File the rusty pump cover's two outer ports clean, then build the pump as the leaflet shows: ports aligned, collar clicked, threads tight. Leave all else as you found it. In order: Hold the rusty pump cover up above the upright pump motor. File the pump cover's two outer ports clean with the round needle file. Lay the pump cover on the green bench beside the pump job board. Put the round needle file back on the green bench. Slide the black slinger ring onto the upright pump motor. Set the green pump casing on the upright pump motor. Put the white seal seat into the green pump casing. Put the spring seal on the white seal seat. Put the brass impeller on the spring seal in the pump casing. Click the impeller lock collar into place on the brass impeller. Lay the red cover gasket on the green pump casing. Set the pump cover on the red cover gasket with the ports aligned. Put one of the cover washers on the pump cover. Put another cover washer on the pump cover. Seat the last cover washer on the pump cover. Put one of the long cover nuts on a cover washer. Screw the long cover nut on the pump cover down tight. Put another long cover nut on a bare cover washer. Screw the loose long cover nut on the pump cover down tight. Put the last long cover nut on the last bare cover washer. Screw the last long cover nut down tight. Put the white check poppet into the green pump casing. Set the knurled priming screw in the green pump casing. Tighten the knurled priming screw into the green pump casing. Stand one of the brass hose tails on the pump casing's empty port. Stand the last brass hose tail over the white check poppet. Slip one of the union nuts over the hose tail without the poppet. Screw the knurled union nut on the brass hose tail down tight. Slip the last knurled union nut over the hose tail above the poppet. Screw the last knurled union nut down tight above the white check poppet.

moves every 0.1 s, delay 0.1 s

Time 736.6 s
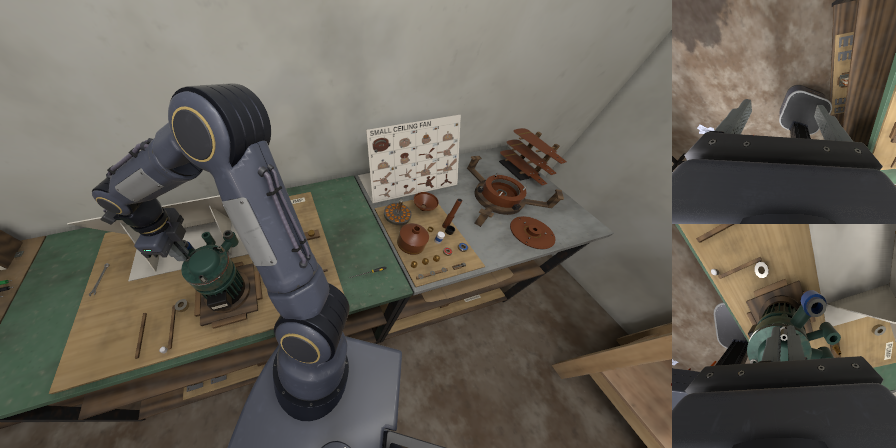C551 R400642339500600499498501600009e466542325 L364620165501600501498499600092e431538198 E424552

hold
R501499500500500500510
R501499500500500500507
hold
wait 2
R502499499499500496500
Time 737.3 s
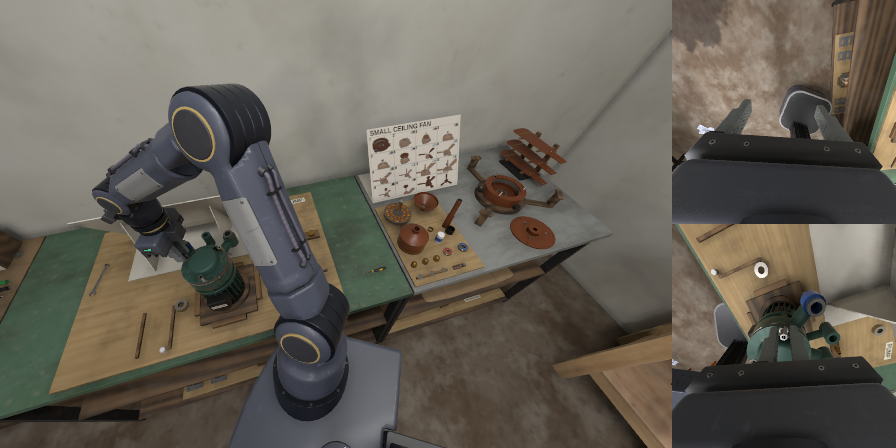C551 R400642339500600499498501600016e466542325 L364620165501600501498499600092e431538198 E424552

R503499499499500491500
R503499499498500489500
R503499499497496489500
R503499500496479494500
R502499500493461499500
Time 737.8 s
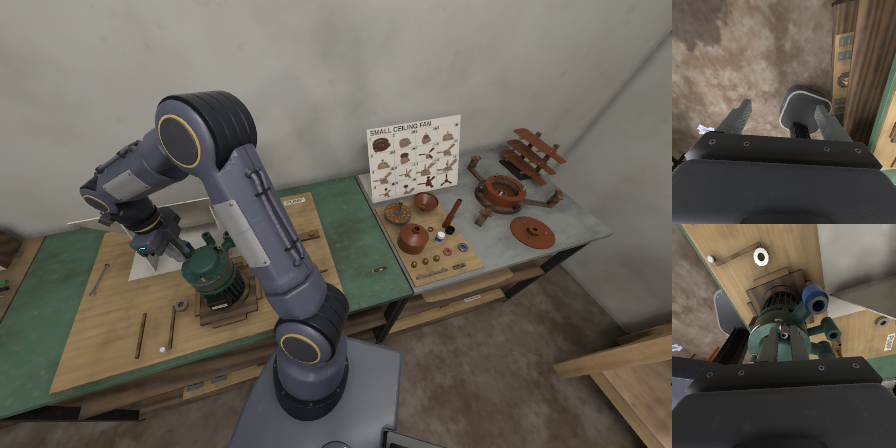C551 R401642338516599496492505600016e459546326 L364620165501600501498499600092e431538198 E424552

R502499500492452502500
R501499499492450502500
R501499499492450502500
R500499499491450502500
R501500500491451502500
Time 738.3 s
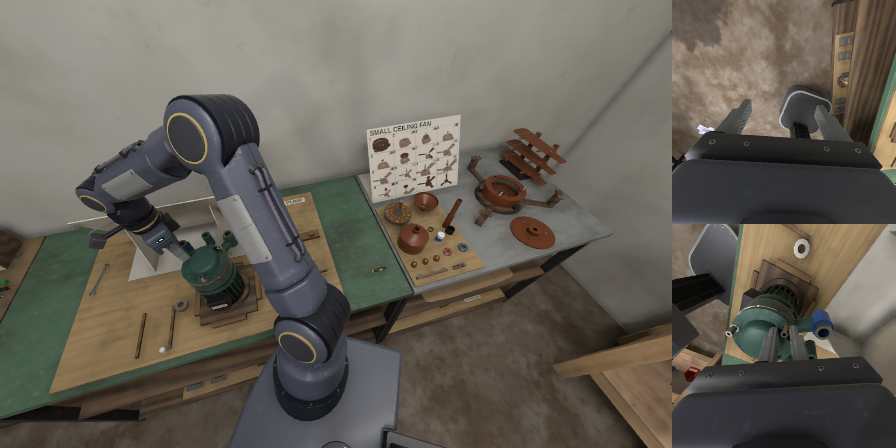C551 R402641338517598496419516556016e461548331 L364620165501600501498499600092e431538198 E424552

R501500500491450502500
R501499500492450502500
R501499499492450502500
R501499499491450502500
R501500500491451502500
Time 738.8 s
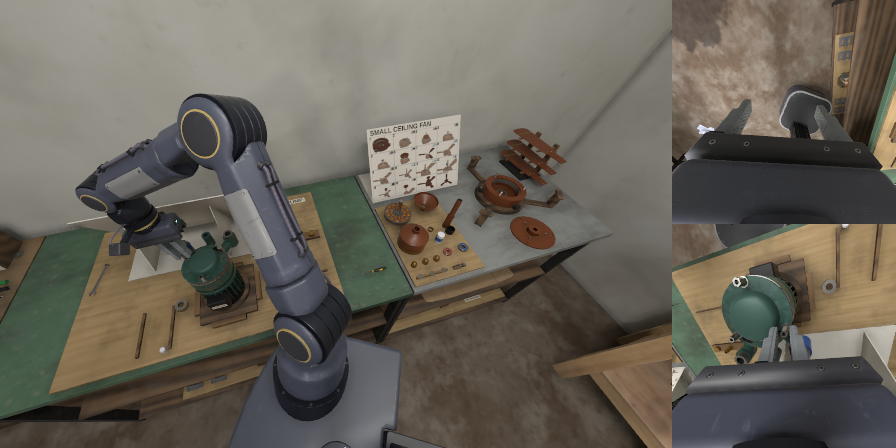C551 R402641338517598496407515466016e462550335 L364620165501600501498499600092e431538198 E424552

R501500500492451502500
R501499499492454502500
R501499500495470502500
R501499500498489501500
hold
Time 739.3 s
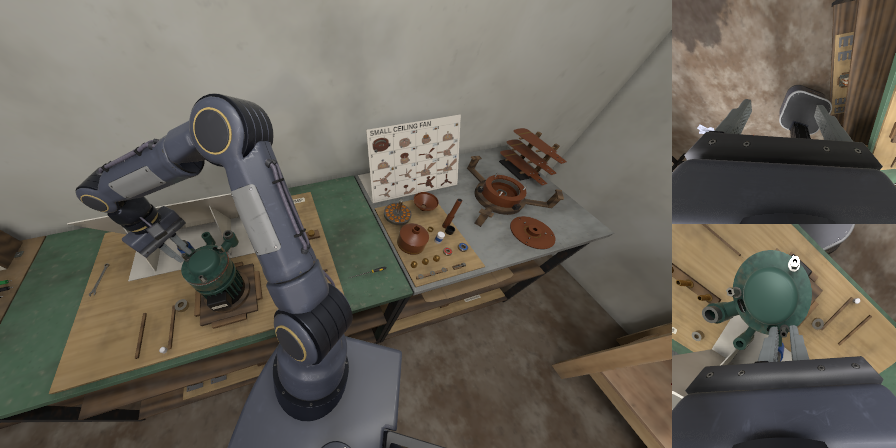C551 R402642338517598496452505412016e463552338 L364620165501600501498499600092e431538198 E424552

R501499499500500500484
hold
hold
hold
R501500500501504500500
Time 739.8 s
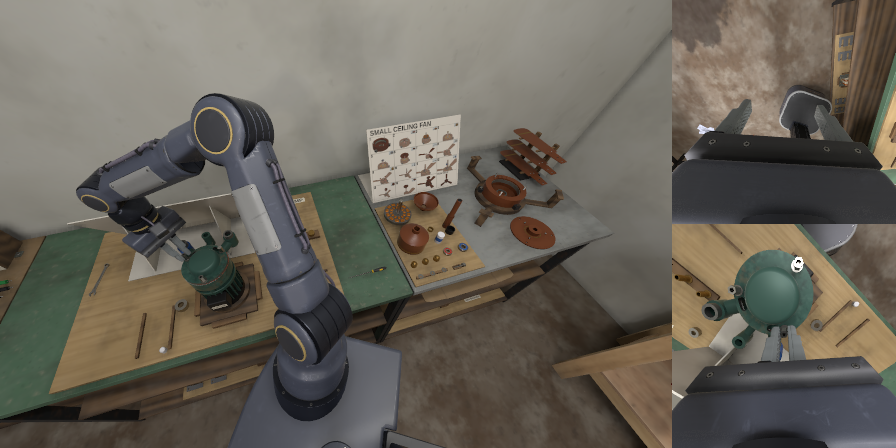C551 R402641338517598496453505412011e463552338 L364620165501600501498499600092e431538198 E424552

R501500500504523499500
R501500500507543498500
R501500500510553498500
R501499500510553497500
R501499500510554497500
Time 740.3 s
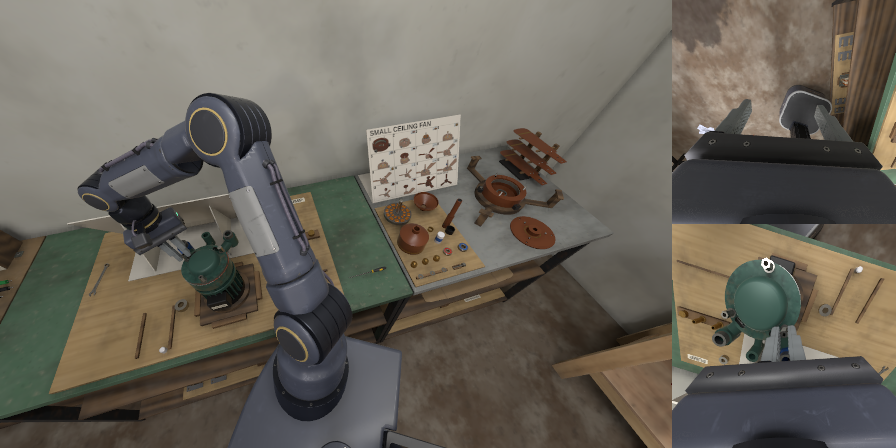C551 R401641338516599495411512457011e463549335 L364620165501600501498499600092e431538198 E424552

R501500500510554497500
R501500500510555497500
R502499500509554497500
R502499500509554497500
R502499500509554497500
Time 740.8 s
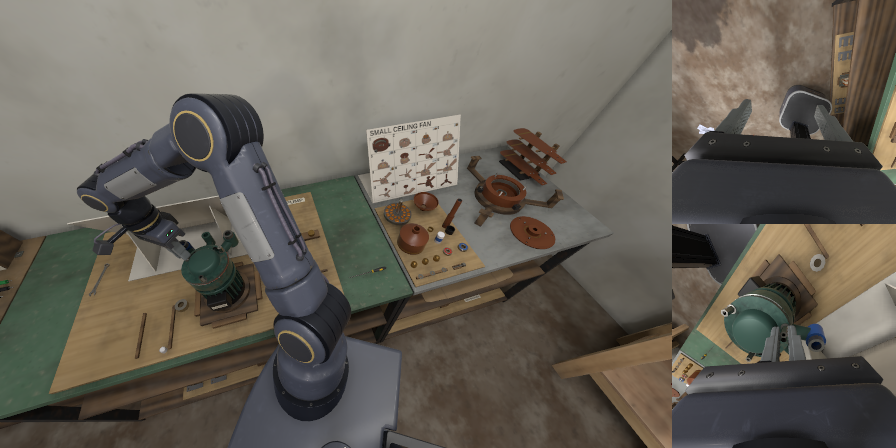C551 R401641338516599496418515555011e461547330 L364620165501600501498499600092e431538198 E424552

R502499500509554497500
R502499500509555497500
R502500500509554497500
R502500499509554497500
R502500499509555498500
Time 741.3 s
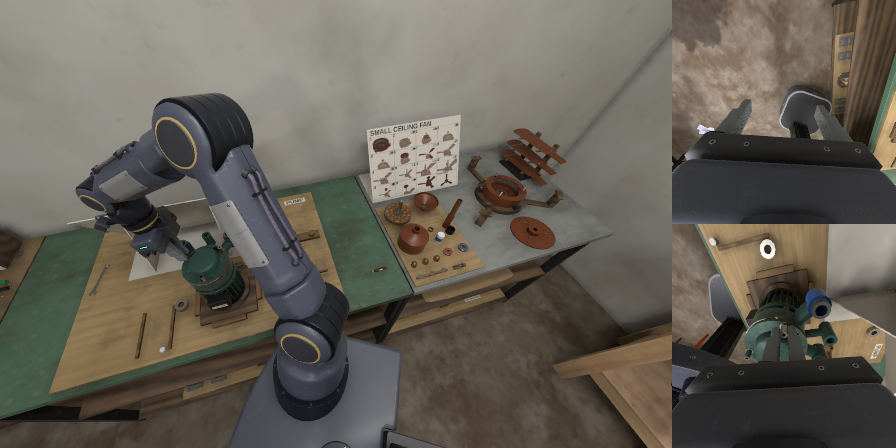C551 R402641338517599497503503600010e458545324 L364620165501600501498499600092e431538198 E424552

R502499499509554498500
R501499500509555498500
R501499500510555497500
R501499500510555497500
R501499500510554497500
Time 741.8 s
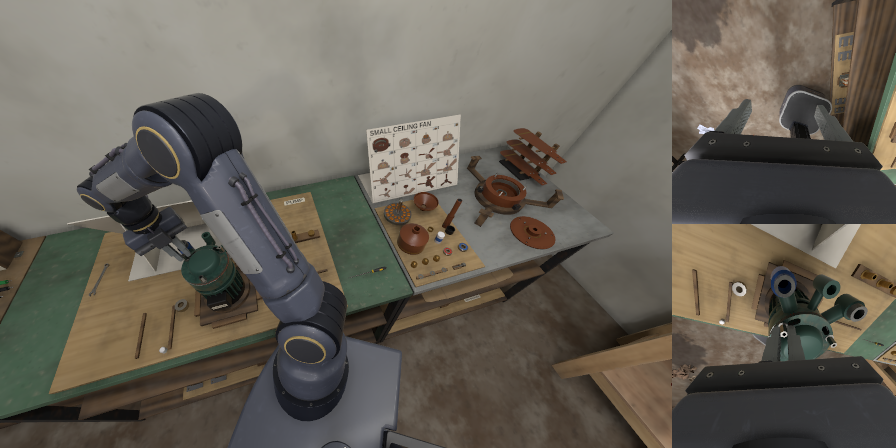C551 R402642338517599496586488550010e456544319 L364620165501600501498499600092e431538198 E424552

R501499500510555497500
R501499500510555497500
R502499500510555497500e494499490
R502499500510554497500
R502499500509554497500
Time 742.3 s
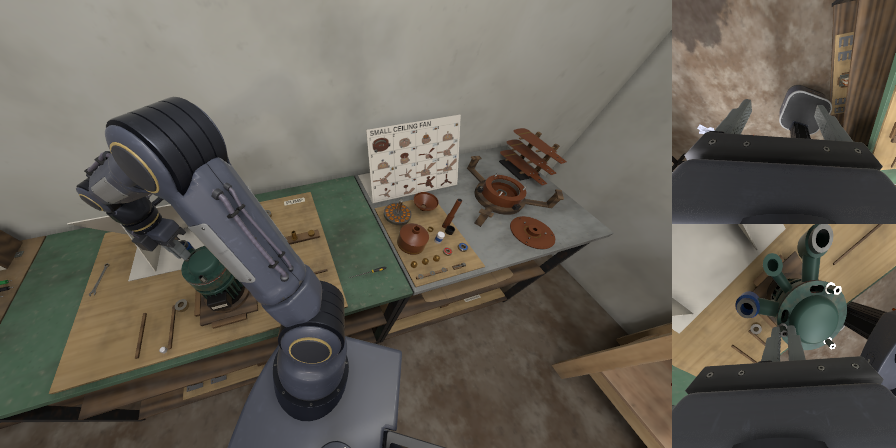C551 R402642338516599496586484452010e454543313 L364620165501600501498499600092e431538198 E424552

R502499500509554497500
R502499500509555497500
R502499499509552497500
R502499499506532498500
hold
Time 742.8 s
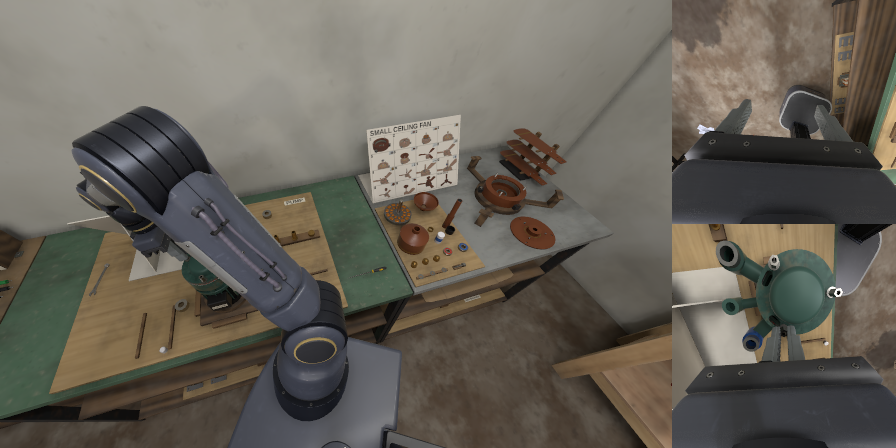C551 R402642338517599496509495401009e450543306 L364620165501600501498499600092e431538198 E424552

hold
hold
R502500499499500500510
R502500499499500500507
hold
R501499500
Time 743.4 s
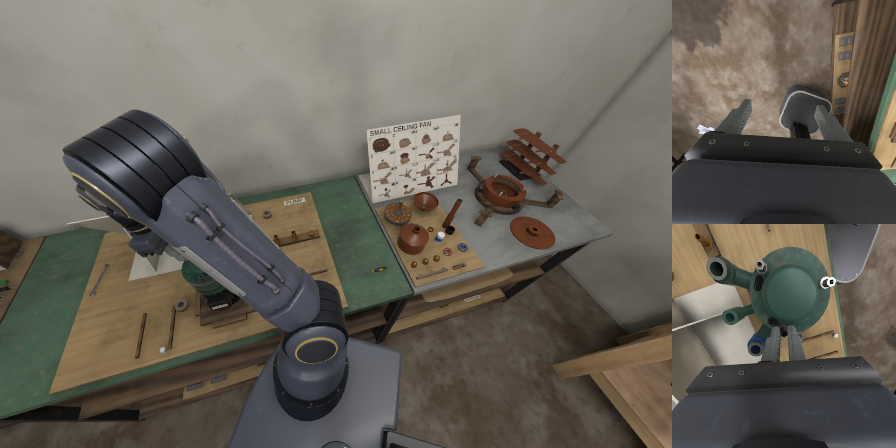C551 R402642338517599496505495400019e450543306 L364620165501600501498499600092e431538198 E424552

R500499500498487500500
R501500500494466501500
R501500500492451502500
R501499500491446502500
R501499500491447502500
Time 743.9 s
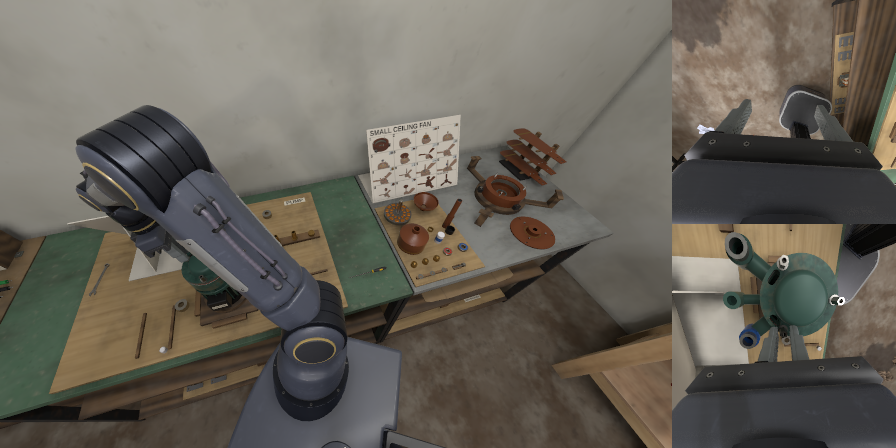C551 R402642338517598497554488417016e452543311 L364620165501600501498499600092e431538198 E424552

R501499500490447502500
R501499500490447502500
R501499500491446503500
R501499500491446503500
R501499499491447502500
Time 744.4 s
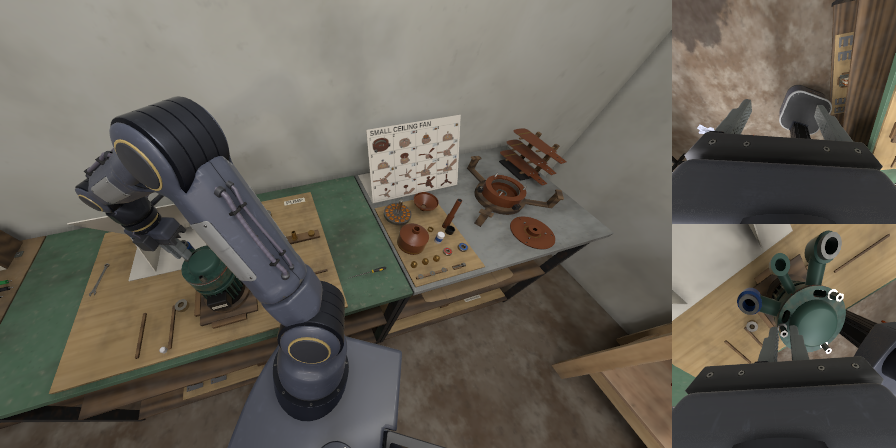C551 R402642338517599496599483502016e456543318 L364620165501600501498499600092e431538198 E424552

R501500499491447502500
R501500500490446502500
R501499500491447502500
R501499500491446502500
R501499499491446502500
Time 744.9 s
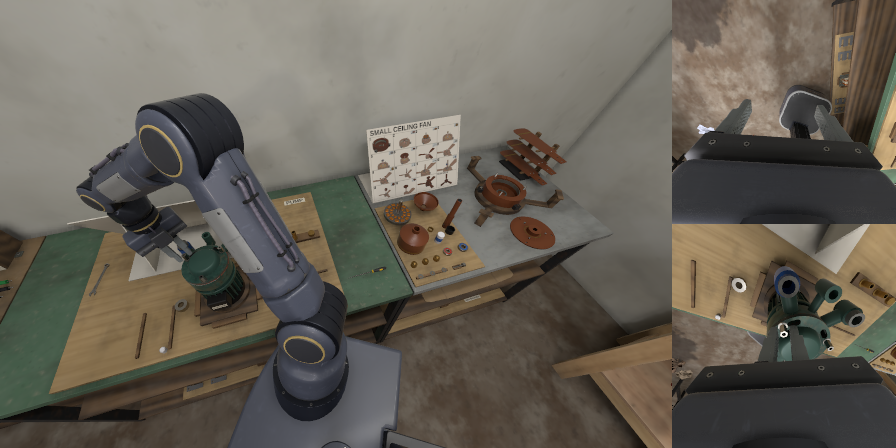C551 R402642338517598496542496591016e458545323 L364620165501600501498499600092e431538198 E424552

R501499500491447502500
R501499500491446502500
R501500500491447502500
R501500499491447502500
R501500499491446502500
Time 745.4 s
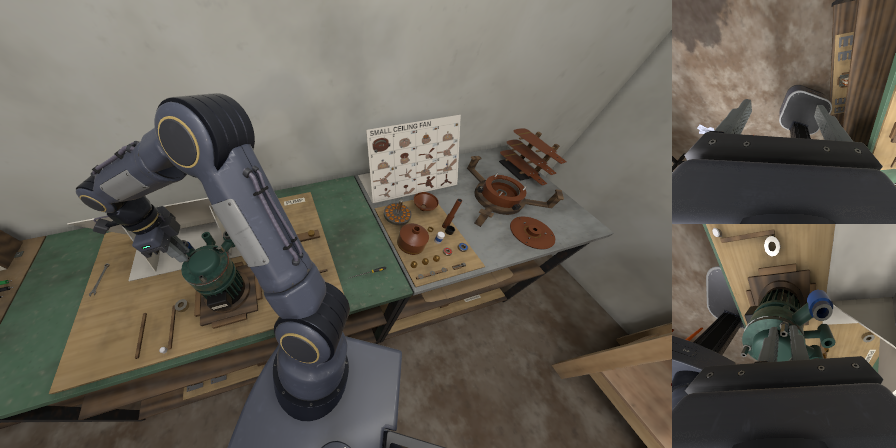C551 R402642338517598496457511590016e460547328 L364620165501600501498499600092e431538198 E424552

R501499500490446502500
R501499500490447502500
R501499500491447503500
R501500499491446503500
R501499499491445502500
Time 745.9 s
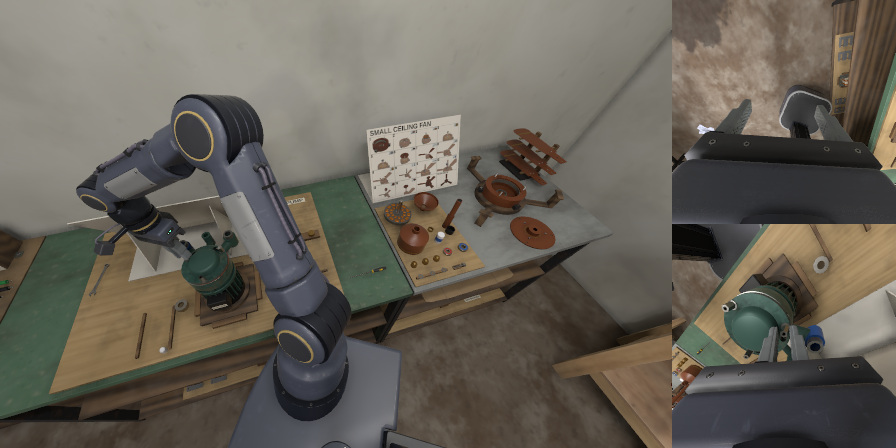C551 R402642338517599496402517511016e462549333 L364620165501600501498499600092e431538198 E424552

R501499500491446502500
R501499500493459502500
R501500500496479501500
R501500499
hold
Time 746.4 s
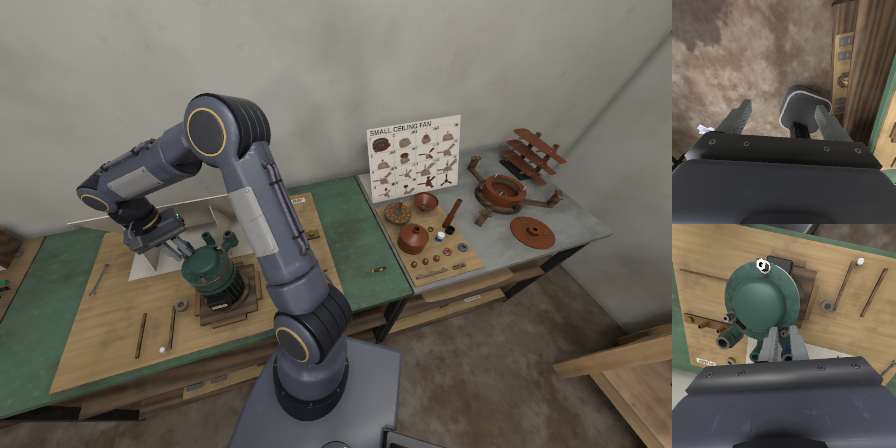C551 R402642339517598496418512444016e463550336 L364620165501600501498499600092e431538198 E424552

R501499499500501500484
hold
hold
hold
hold
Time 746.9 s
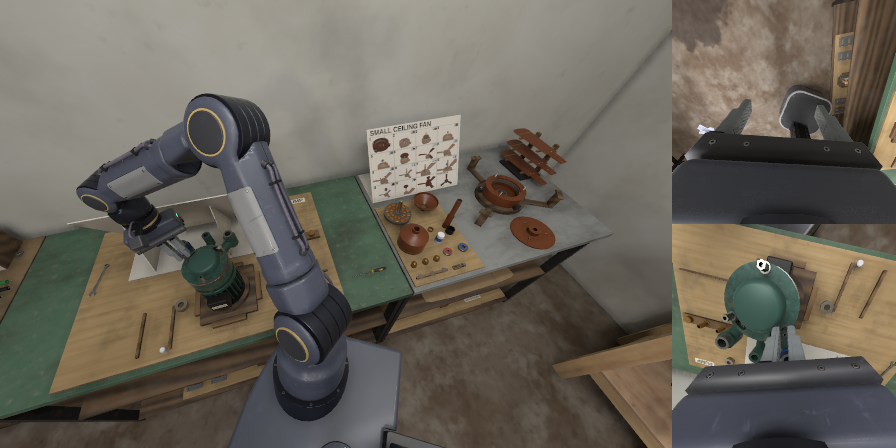C551 R402642338517598495417512445010e463550336 L364620165501600501498499600092e431538198 E424552

hold
R501499500503511500500
R501499500506532499500
R501499500509548497500
R501499500510554497500
R501499500510554497500
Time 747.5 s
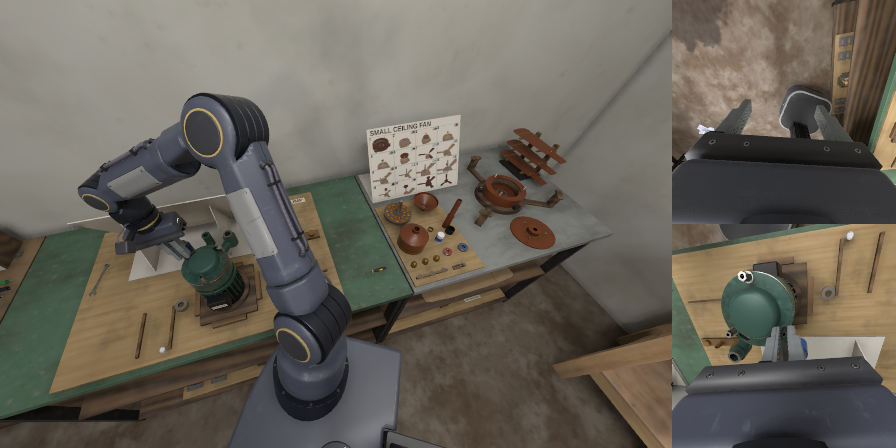C551 R401642338516599495402516493010e462549333 L364620165501600501498499600092e431538198 E424552

R502499500509554497500
R502500500509554497500
R502500500509554497500
R502500500509553497500
R502500500509555497500
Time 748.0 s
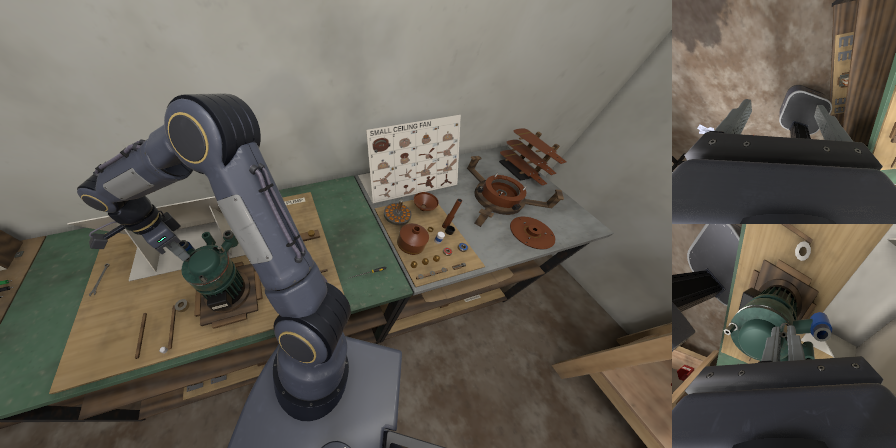C551 R401642338516599496442513580010e460546328 L364620165501600501498499600092e431538198 E424552

R502500499509554497500
R502500499509555497500
R502500499509555497500
R502499499509555497500
R502499499509553498500
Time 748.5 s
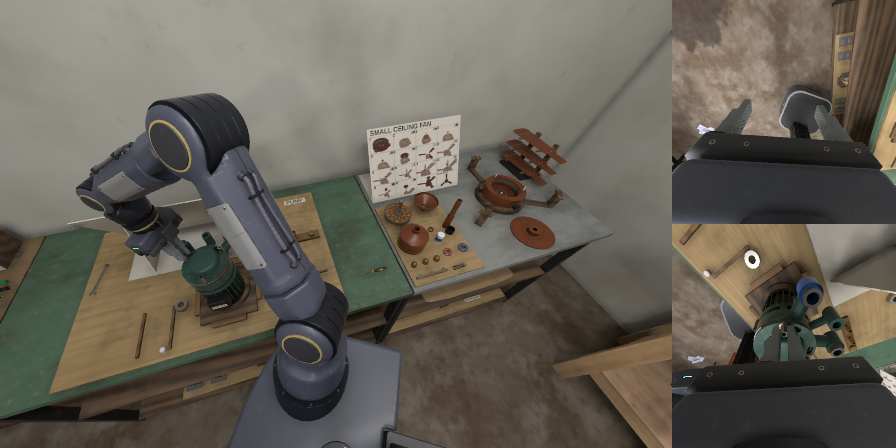C551 R402642338517599496537497593009e458545323 L364620165501600501498499600092e431538198 E424552

R502499499510554498500
R502499499510554497500
R502499499509553497500
R502499499509553497500e494500492
R502500499509554497500
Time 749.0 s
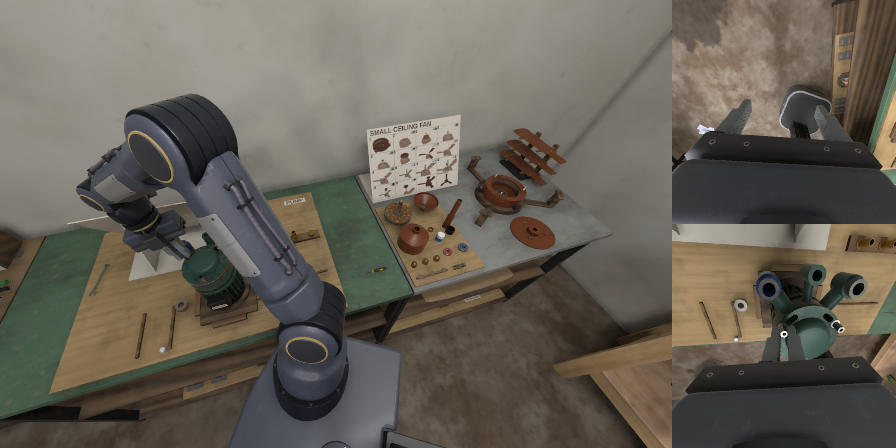C551 R402642338516599496597485519010e456543318 L364620165501600501498499600092e431538198 E424552

R502500499509554497500
R502500499509553497500
R502500499509554497500
R502500499509553497500
R502500499509554497500
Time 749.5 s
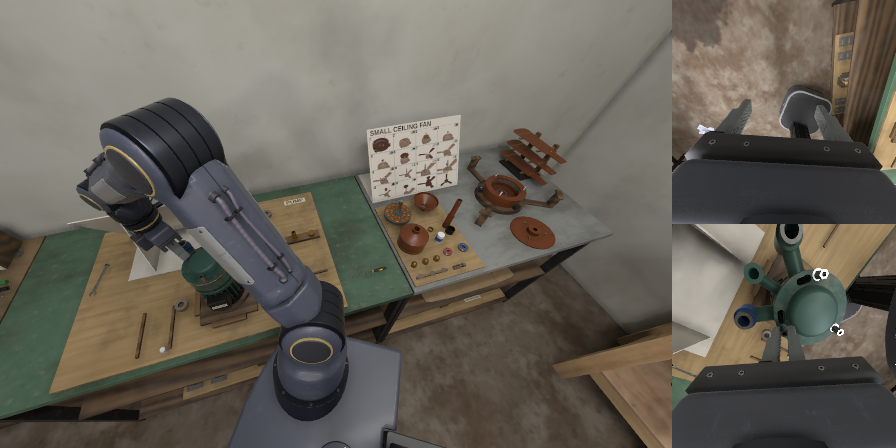C551 R402641338516599496559487420010e453543311 L364620165501600501498499600092e431538198 E424552

R501500499509553497500
R501500499507542497500
R501500499503521499500
R501500499501505500500
hold
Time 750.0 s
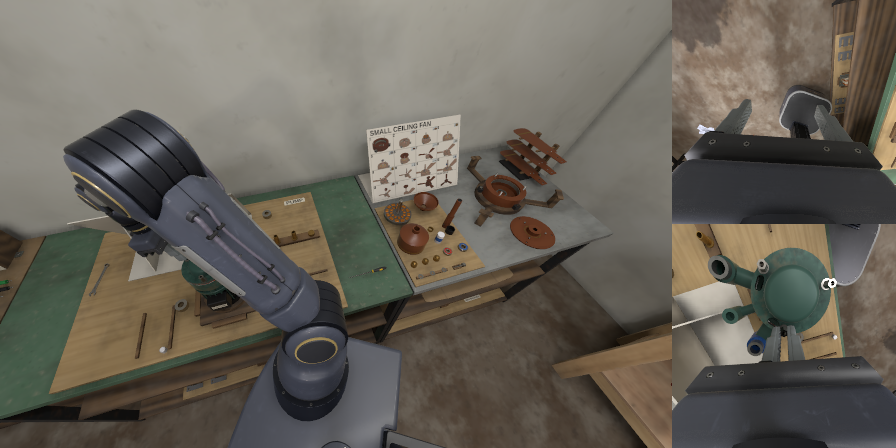C551 R402641339517598496506495400009e450543306 L364620165501600501498499600092e431538198 E424552

hold
R501500499499500500510
R501500499499500500507
hold
hold
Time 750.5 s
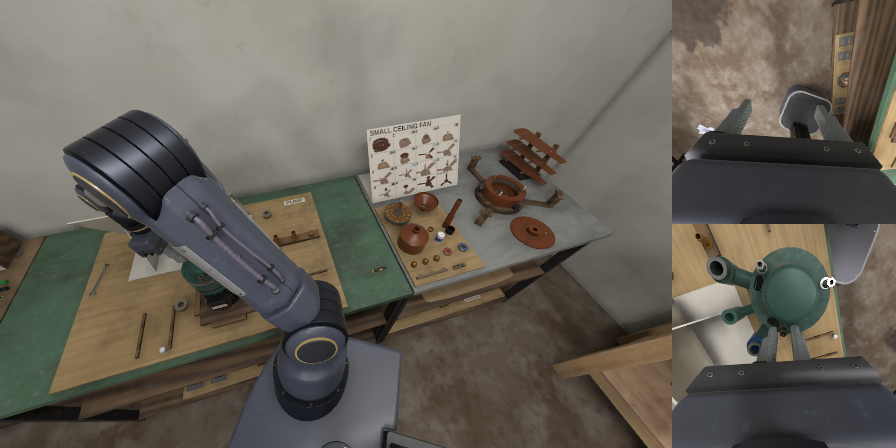C551 R402642338517598496506495400017e450543307 L364620165501600501498499600092e431538198 E424552

R502499500498488501500
R501499500495467501500
R501499500492452502500
R501499501490447502500
R502499501490446502500
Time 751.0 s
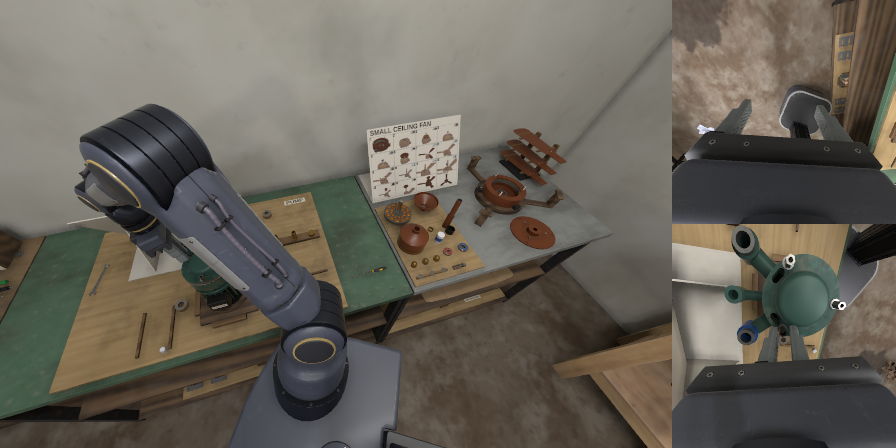C551 R402642338517598496561486422016e452543311 L364620165501600501498499600092e431538198 E424552

R501499500491446502500
R501500499491447503500
R501500500491447502500
R501499500491447502500
R500499500491446502500
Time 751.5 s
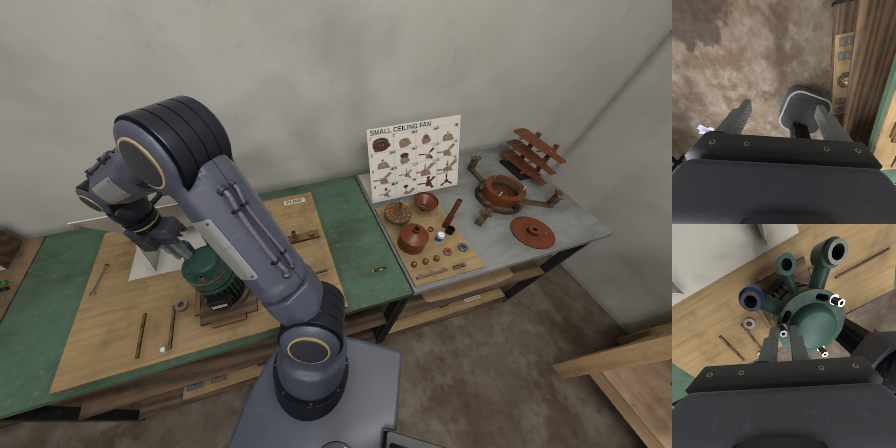C551 R402642338517598497598483512016e455544318 L364620165501600501498499600092e431538198 E424552

R501499500490446502500
R501499500490446502500
R501499499491447502500
R501500499491447502500
R501500500491447502500
